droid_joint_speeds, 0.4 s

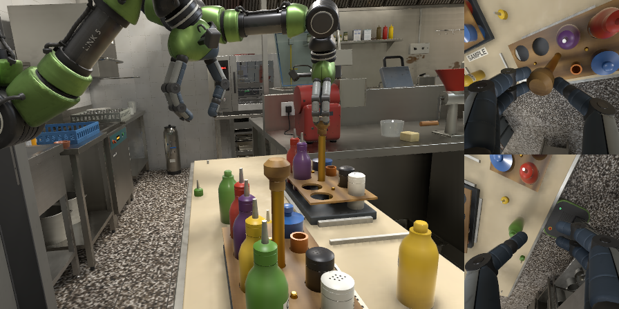R joints 7 -5 140 22 -100 155, 416 -221 1183, 0 0 -100, -88 -47 0, 38, tips 0 -28 145, 12 27 147, -12 26 146. L joints -22 58 32 -22 -87 -94, 717 -33 1124, -13 -27 -95, 42 85 -30, 29, tips 0 23 145, 12 -22 146, -12 -23 146. Torso joints 827. Base. Camera 415 -814 1238, 9 97 -23, 99 -11 -5

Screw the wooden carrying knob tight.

[0.00, 0.00, 0.01, 0.00, 0.00, 0.00, 0.70, 0.000, 0.000, 0.000, 0.000, 0.000, 0.000, 0.000, 0.000, 0.000, 0.00, 0.01, -0.01, 0.56, 0.60, -2.15, 0.89, 0.000, 0.007, 0.002, 0.000, -0.006, 0.002, 0.000, -0.004, 0.000, 0.000, 0.000, 0.000, 0.000]
